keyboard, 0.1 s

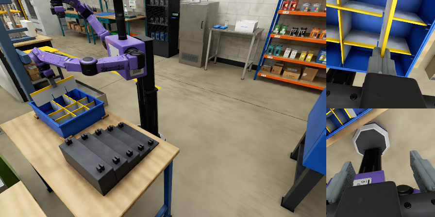R -669 218 1276, 0 100 0, -57 0 82, 94. L -735 538 1040, 5 100 6, -80 0 60, 3. Base. Camera 763, 0 57 82, 100 1 0

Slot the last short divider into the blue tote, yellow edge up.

L> a1 f4 x3
